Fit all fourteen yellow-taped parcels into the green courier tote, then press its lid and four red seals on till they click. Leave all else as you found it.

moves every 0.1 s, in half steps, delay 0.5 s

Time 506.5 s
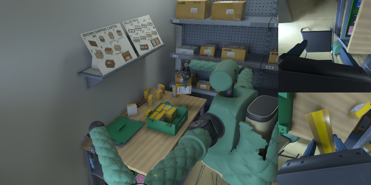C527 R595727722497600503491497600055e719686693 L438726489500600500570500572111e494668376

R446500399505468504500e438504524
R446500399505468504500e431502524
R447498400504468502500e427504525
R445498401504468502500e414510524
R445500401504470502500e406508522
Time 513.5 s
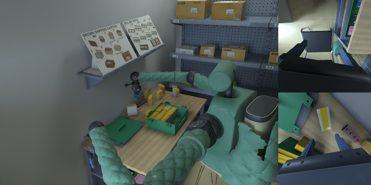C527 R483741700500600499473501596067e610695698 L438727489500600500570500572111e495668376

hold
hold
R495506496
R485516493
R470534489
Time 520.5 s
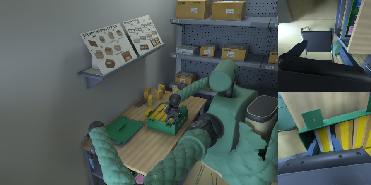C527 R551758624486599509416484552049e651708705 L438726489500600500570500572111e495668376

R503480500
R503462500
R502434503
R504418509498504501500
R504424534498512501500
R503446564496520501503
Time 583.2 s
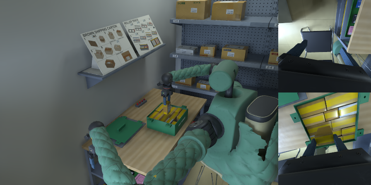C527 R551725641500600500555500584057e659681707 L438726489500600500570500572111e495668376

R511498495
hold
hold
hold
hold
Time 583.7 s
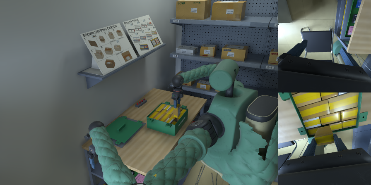C527 R566726632500600500553500585057e666681707 L438726489500600500570500572111e494667376

R502498499
hold
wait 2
R503510500
R503526500
R503550500
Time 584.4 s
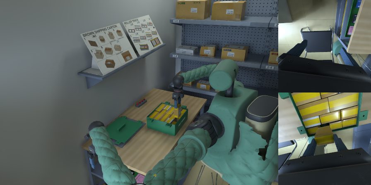C527 R566726632500600500553500585057e666681707 L438726489500600500570500572111e494667376

R503568500
R503576500
R504580499501500502500e499542498
R502574499e497532500
R503566498
R503548500
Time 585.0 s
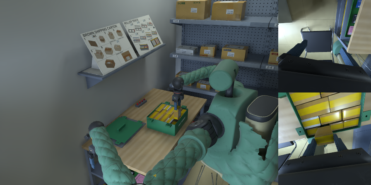C527 R566734632501600500553500585057e667686707 L438726489500600500570500572111e494667376

R503528500500500500510
R503512500500500500509
hold
hold
hold
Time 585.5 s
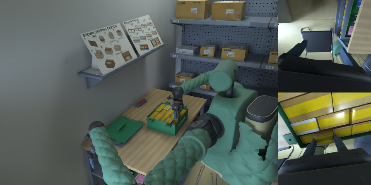C527 R566753631500600500553500585057e667695706 L438726489500600500570500572111e495667376

hold
R503482500
R502462499
R494440499498502501500
R484428499498508501497
R457440498500518500500
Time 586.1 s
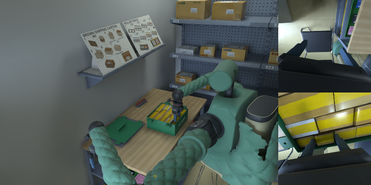C527 R566756632500600500553500585066e667696706 L438726489500600500570500572111e494668376

R432462497500526500500e417484500
R411486494500534500500e400492500 Le489506508
R404498496500538500497
R403504495500538500500
R399500495501538502500
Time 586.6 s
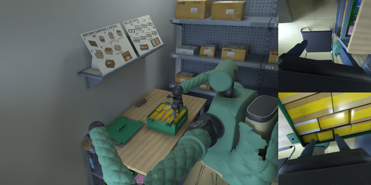C527 R563744632499600500556500583066e663690707 L438726489500600500570500572111e495667376

R401502494501538502500
R401502494501540502496
R403502495501540502500e405502476
R402502496500538503500e407504472
R401502494500538503500e408506470
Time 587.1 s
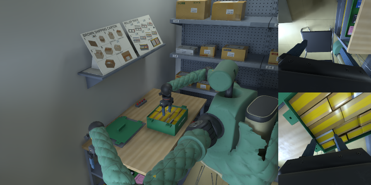C527 R539741631501600500579500562060e638690706 L438726489500600500570500572111e494667376

R401502494500538503496e408504467
R399502495501540502500e409506464
R400500497501538502500e412506462
R401502494501538502500
R403502495501538502496
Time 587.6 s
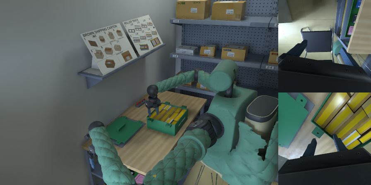C527 R513743629501600500595499531056e615691700 L438726489500600500570500572111e495667376

R399500495500540503500
R402500496500538503500
R400502497501540502500e414500443
R402502496501538502497
R404500496501536502500
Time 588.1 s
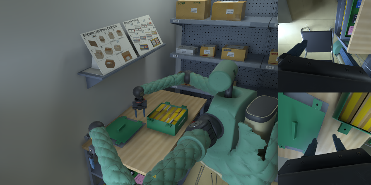C527 R490744628501600500600499500052e598691693 L438727489500600500570500572111e495668376

R412500496501534502500
R434500497501526502500
R459500497502518503500
R483498500
R496496501500504503500
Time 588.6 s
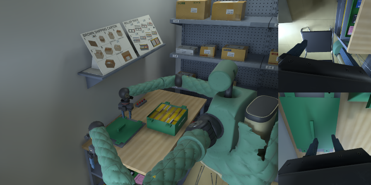C527 R461745627501600500593499463045e574691678 L438726489500600500570500572111e495667376

hold
R501498502500500500500
hold
hold
hold
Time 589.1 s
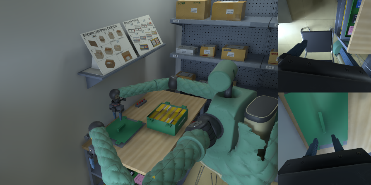C527 R448746626500600501585500447045e567692671 L438726489500600500570500572111e495667376

hold
hold
hold
R506512505
R511530512
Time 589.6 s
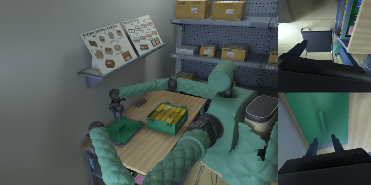C527 R447746626500600500585500447045e566692671 L438726489500600500570500572111e495667376

R519558523e507534503
R522578531e511542505
R521592529e511552502
R519594523e508556497
R512576514e499544491
R506548505
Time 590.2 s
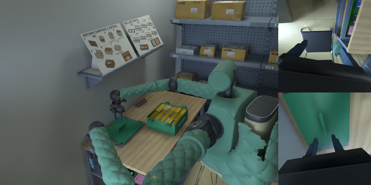C527 R449752629501600500585500447045e568695672 L438726489500600500570500572111e495667376

R503522500
hold
R503496500
R503496500500500500462
hold
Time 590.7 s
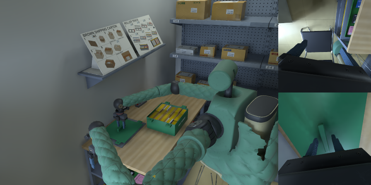C527 R452772634500600500585500447045e572704674 L438726489500600500570500572111e495667376

hold
hold
hold
hold
hold
hold
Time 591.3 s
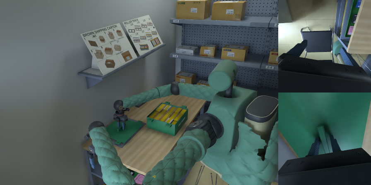C527 R452774634501600500585500447016e572706674 L438726489500600500570500572111e495667376

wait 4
R503480500
R502460499
R502428499
R504406499e489458498
R503388500e489448498
R506388501e492446499
R518404502
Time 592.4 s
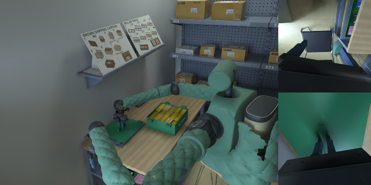C527 R452771634501600500585500447015e572704674 L438726489500600500570500572111e495667376

R539432507
R568462513
R594486519
R611498522e578510552
R615502522e586506552
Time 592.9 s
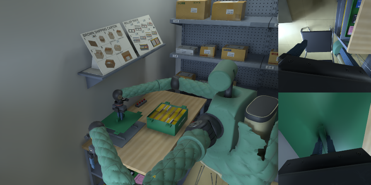C527 R453747634500600500585500447015e573692677 L438726489500600500570500572111e495667376

R615502522e585506548
R614504520e587512544
R614502520e586512540
R613502521e590504537
R615502522
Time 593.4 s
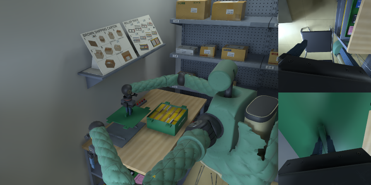C527 R475742638500600501585501447015e592691690 L438726489500600500570500572111e495667376

R615502522
R615502522
R615502522
R615502522e604500520
R615502522e609500516
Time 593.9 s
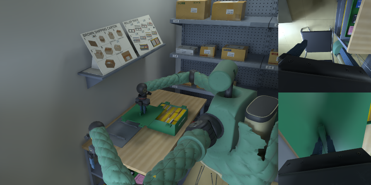C527 R504744644500600501585500447015e617692701 L438726489500600500570500572111e495668376

R610502521e606500511
R599502519e595500507
R576502515
R550500509
R525498504
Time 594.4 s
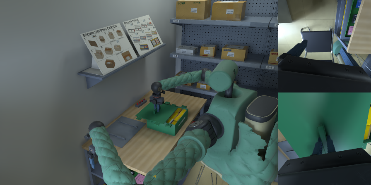C527 R533745649500600501585500447015e645692706 L438726489500600500570500572111e495667376

R513498501
R506498501
hold
hold
hold
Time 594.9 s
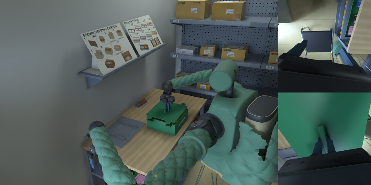C527 R549746652500600500585500447015e662692707 L438726489500600500570500572111e495668376

hold
hold
hold
hold
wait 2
R502502499500502503500
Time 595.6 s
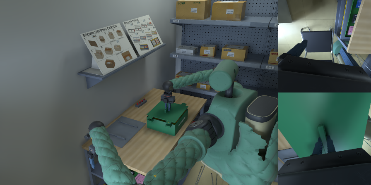C527 R550746652501600500585500447015e663692707 L438726489500600500570500572111e495667376

R502508499
R502510499
R502510499
R502510499
R503510500
R503504500
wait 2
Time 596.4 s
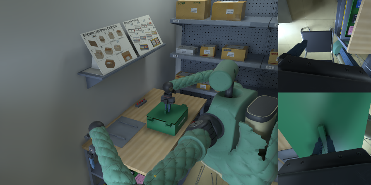C527 R549748652500600500584500446015e663694707 L438726489500600500570500572111e495667376

R503508500
R503516500
R503524500
R503532500
R503534500
hold
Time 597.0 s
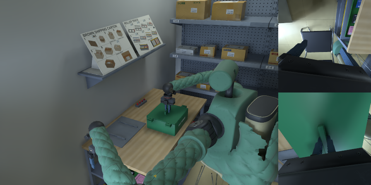C527 R549750652499600499584500446015e664695707 L438726489500600500570500572111e495667376

R503528500
R503522500
R503516500
R503512500
R503510500
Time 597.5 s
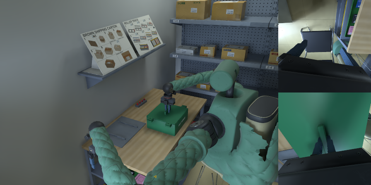C527 R549750652499600499584500446016e664695707 L439726489500600500570500572111e494668376

hold
hold
R503502500
R503496500
hold
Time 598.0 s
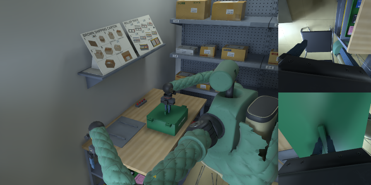C527 R549750652499600499584500446015e664695707 L438726489500600500570500572111e494668376

R504496499
hold
hold
hold
hold
R503490500
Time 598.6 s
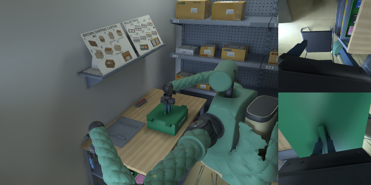C527 R549750652499600499585500447015e664695707 L438726489500600500570500572111e494668376

R503486500e490492500
R503486500e490492500
Re493496500
hold
hold
hold
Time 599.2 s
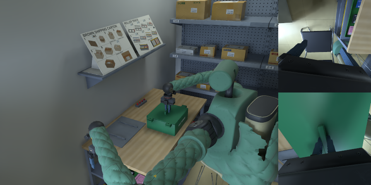C527 R549749652500600500584500446015e663694707 L438726489500600500570500572111e495667376

R502500499
R502504499
R503506500
R503506500
hold
hold
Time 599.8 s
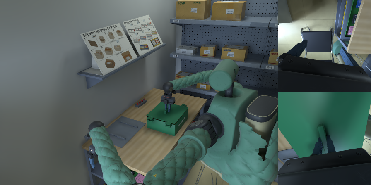C527 R549748652500600500584500446015e663693707 L438726489500600500570500572111e495667376

hold
R503506500
R503514500
R503522500
R503530500
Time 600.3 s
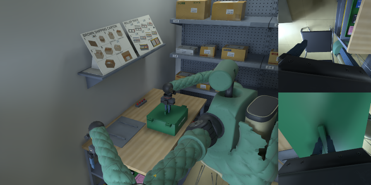C527 R549750652499600500584500446015e664694707 L438726489500600500570500572111e495667376

R503538500
R503544500
R503546500
R503544500
R503536500
R503528500
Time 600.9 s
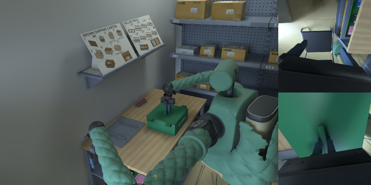C527 R549750652499600499584500447015e663695707 L439726489500600500570500572111e494667376

R503520500
R504512499
R504510499
hold
hold
